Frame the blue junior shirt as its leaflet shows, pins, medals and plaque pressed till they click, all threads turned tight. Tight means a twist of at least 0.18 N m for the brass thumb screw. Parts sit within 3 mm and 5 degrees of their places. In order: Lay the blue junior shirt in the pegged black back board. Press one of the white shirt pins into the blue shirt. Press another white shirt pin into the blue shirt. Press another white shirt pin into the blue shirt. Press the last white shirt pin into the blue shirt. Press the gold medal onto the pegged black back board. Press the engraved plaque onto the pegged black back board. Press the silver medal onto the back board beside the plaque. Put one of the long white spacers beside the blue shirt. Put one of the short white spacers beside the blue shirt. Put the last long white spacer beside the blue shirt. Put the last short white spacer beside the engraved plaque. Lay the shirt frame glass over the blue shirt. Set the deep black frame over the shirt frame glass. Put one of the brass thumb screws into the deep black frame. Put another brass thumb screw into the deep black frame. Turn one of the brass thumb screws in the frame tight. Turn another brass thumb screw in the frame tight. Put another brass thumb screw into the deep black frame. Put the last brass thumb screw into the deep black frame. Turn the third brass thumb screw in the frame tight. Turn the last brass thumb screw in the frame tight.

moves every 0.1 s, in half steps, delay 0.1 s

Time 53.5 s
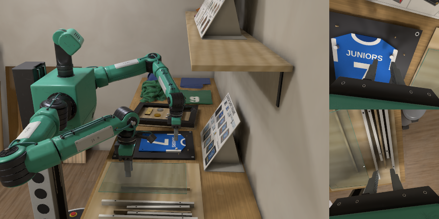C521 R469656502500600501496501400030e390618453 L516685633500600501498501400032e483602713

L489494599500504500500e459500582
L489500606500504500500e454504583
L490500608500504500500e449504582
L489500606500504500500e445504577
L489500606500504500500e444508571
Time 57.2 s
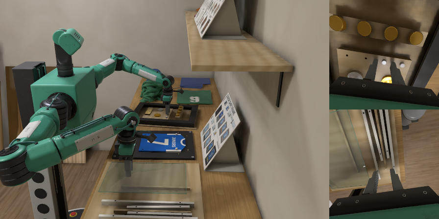C521 R469656502500600500496500400030e391618453 L505696744499600501483500401032e421614773

hold
L498500501
L498498501500498500468
hold
hold
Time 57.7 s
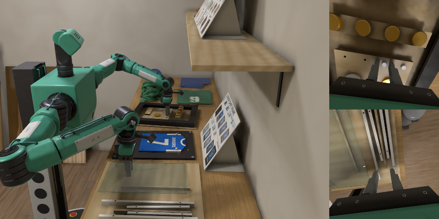C521 R469656502500600500496500400030e391619453 L505697744499600501484500401014e421614773

hold
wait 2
L499482498
L499462498
L495450496
L493448490
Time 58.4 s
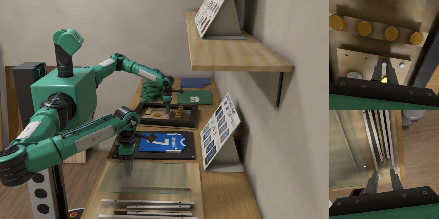C521 R469656502500600500496500400030e391619453 L505693744499600501484500401011e420614773

L488448474
L481454457
L470472436500498500500
L460490418500494500500
L457498406500494500500e516492495
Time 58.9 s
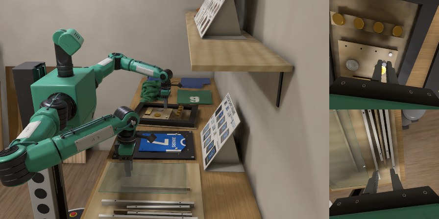C521 R469656502500600500496500400030e391619453 L500682733500600501485501401011e418613774

L455500400500494500500e522484493
L453500397498494501500
L452500398498494501500
L453498399498494501500
L453500399497494499500
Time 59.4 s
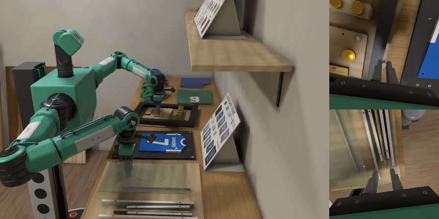C521 R469656502500600500496500400030e391619453 L488682706500600501491501400011e426609771

L452500398499494498500e561480472
L453500399500494500500e573472461
L456506404498494501500e577478454
L461516416498496501500e573488454
L471530438
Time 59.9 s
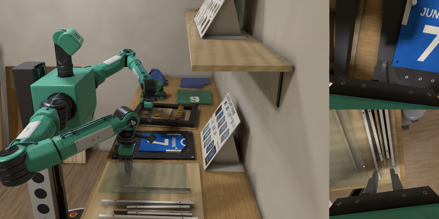C521 R469656502500600500496500400030e391618453 L477683681500600501496501400011e441605763

L478538459498498501500
L486532478
L493522490
L497510495
hold
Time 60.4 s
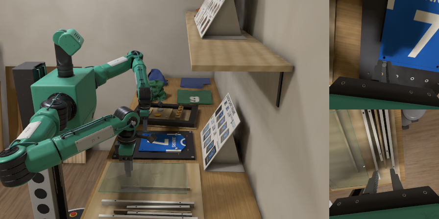C521 R469656502500600501496501400030e391619453 L472691670500600501498501400011e452606756

L498498501
hold
hold
hold
L499500503
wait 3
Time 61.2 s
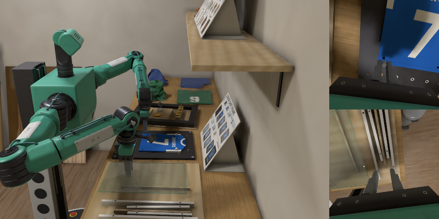C521 R469656502500600501496501400030e391619453 L473691670500600501498501400011e452607756

L498508504
L498518504
L498522504
L498520501
L498518501
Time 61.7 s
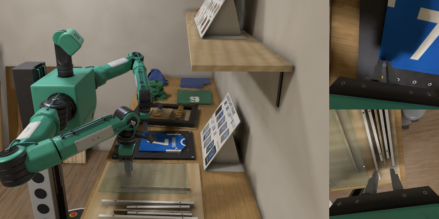C521 R469656502500600501496501400030e391619453 L473695671500600501498501400011e452608756

L497520502
L497522502
L497526502500500500500e511506491
L497530502
L497528502
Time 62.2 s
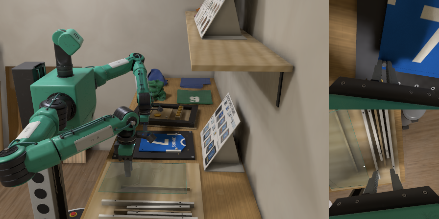C521 R468656502500600501496501400030e391618453 L473698671501600501498501400011e454609755

hold
L497528502
hold
hold
L497518502
L497510502
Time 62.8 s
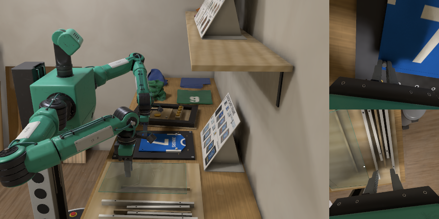C521 R468657502500600501496501400030e391619453 L473699670501600501497501400011e454610755

L497504502
L497500502500500500514
L497498502
hold
hold
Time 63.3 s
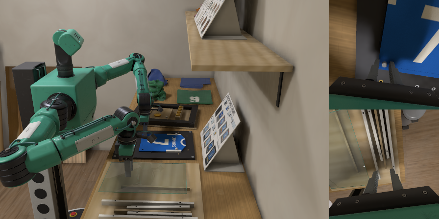C521 R469656502500600501496501400030e391619453 L473699671501600501497501400025e453610755

L498496501
L498484501
L499466503
L505448511
L510438522500500500507
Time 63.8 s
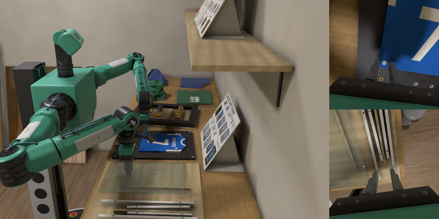C521 R469656502500600501496501400030e391619453 L473694671501600501497501400025e451607757

L515448538500502500500
L524466551e452490532
L532484567500504500500e447500533
L540496582500506500500e444510532
L542500589500508500500
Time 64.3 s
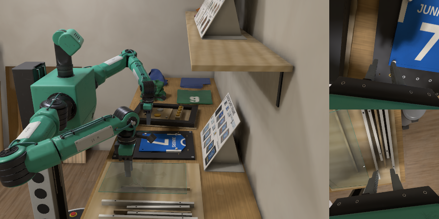C521 R469656502500600501496501400030e391618453 L479684684500600501495501400032e436606766

L543500591500508500500
L543500591502506499500
L543502591502506499500
L543502591502506499500
L543500591500506500500
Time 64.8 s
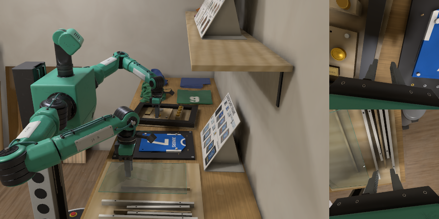C521 R469656502500600501496501400030e391618453 L492684709500600500488500401032e424611772

L541500583500506500500e486500504
L536502572502506499500e494496502
L529506558
L520512544502502499500
L513514530
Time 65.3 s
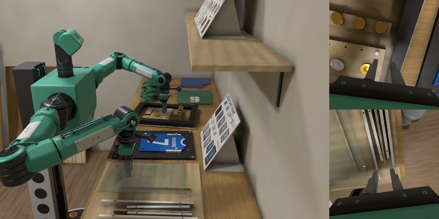C521 R469656502500600501496501400030e391619453 L501686729500600500484500401032e421612773

L508510519
L503504508
hold
hold
hold
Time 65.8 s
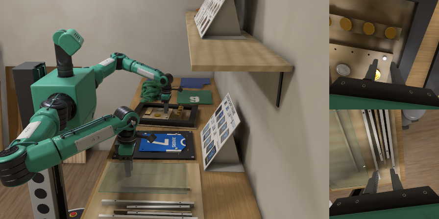C521 R469656502500600500496500400030e391619453 L503688732500600501483501401032e421612773

hold
L499498498
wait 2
L497498499
hold
L497500499
L497514499
L498528501
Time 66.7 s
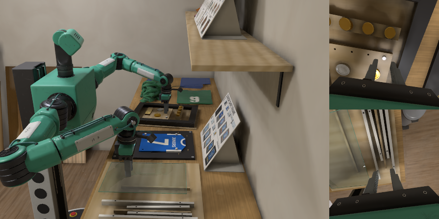C521 R469656502500600500496500400030e391619453 L503688732500600501483501401032e422612772

L498534501
L499532498
L497524499
L497516499
L497508499
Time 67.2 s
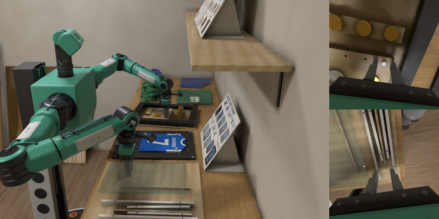C521 R469656502500600500496500400030e391619453 L503696732500600501483501401032e423614772

L498502501
hold
L498498501500500500468
hold
hold
hold
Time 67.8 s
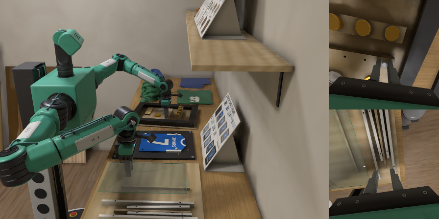C521 R469656502500600500496500400030e391619453 L503697732500600501483501401012e424614772

hold
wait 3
L499482498
L499464498
L496454498
L494450492e497484499
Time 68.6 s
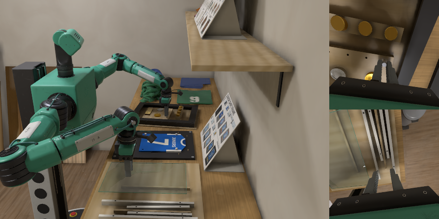C521 R469656502500600500496500400030e391619453 L503691732500600501483501401011e422613772

L492450477
L489452462
L480470441500498500500
L474488421500496500500
L470498407498496501500
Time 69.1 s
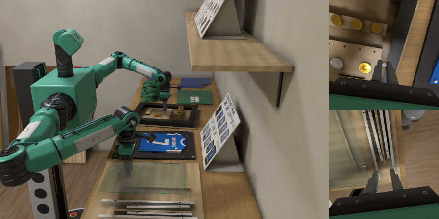C521 R469656502500600500496500400030e391619453 L500682721500600501485501401011e423610772

L468500401498496501500e544482480
L468500397500496500500
L468498397500496500500
L466500398498496501500
L467498399498496501500e566480461
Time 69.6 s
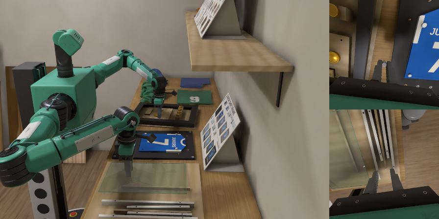C521 R469656502500600500496500400030e391619453 L492682694500600501488501401011e435606766

L467500399498496501500e570474454
L467500399500496500500
L467498399500496500500
L467498399497496499500
L466498398497496499500e575486422
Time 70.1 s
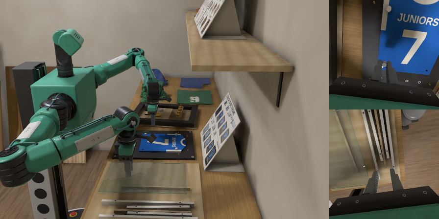C521 R469656502500600500496500400030e391619453 L484682666500600502492502400011e454601752

L467500399500496500500e575484414
L469498398500496500500e571486408
L468502401498496501500e564496405
L469510410498496501500e556504408
L474520424e547512419
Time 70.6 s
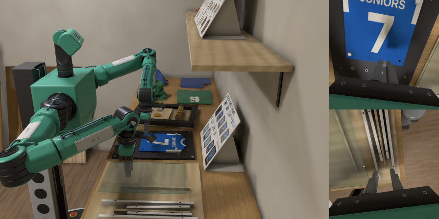C521 R469656501500600501496501400030e391618453 L474683636500600501497501400011e477598723

L481530446499498498500e535520436
L487536466e524524453
L492532481
L496520491
L496508498
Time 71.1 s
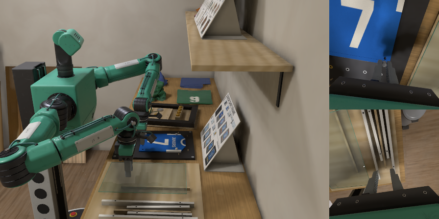C521 R469656502500600501496501400030e391619453 L472691626500600501498501400011e483603712

hold
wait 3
L499500503
L499500506
hold
hold
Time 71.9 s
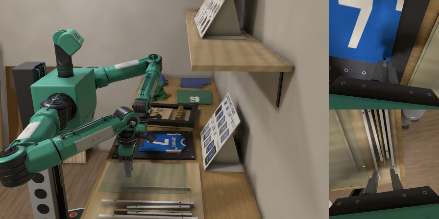C521 R469657502500600501496501400030e391619453 L472692627500600501498501400011e483603712

hold
L497508499
L497516499
L497520502498500501500
L498518501
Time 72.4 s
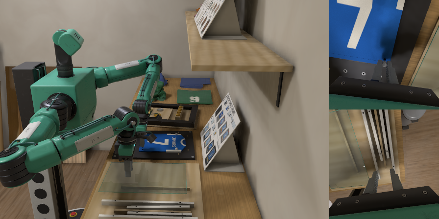C521 R469657502500600501496501400030e391619453 L471694626500600501498501400011e484604711

L498518501
L497520502
L499524503
L498526504
L498532504
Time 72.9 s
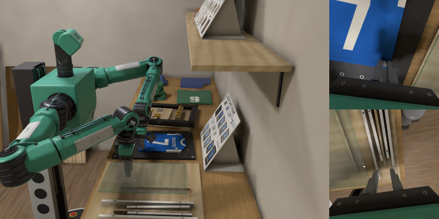C521 R468656502500600501496501400030e391619453 L471697626500600500498500400011e484607711

L499530503
hold
hold
L498526504
hold
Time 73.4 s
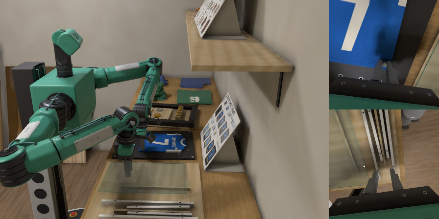C521 R468657502500600501496501400030e391619453 L471699626501600501498501400011e484608711

hold
L498518504
L498510504e501500494
L498504504
L499500503500500500514
L499498503
hold
